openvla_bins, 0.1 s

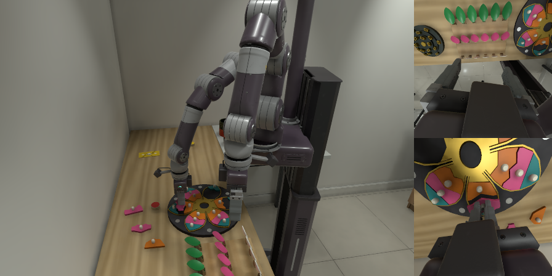R -106 258 1077, 1 89 45, 10 45 -89, 12. L 77 176 712, 0 89 45, 10 -45 89, 94. Base. Camera 1574, 0 -89 -45

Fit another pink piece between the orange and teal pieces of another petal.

128 130 130 128 128 128 21 128 128 128 128 128 128 255 128 128 128
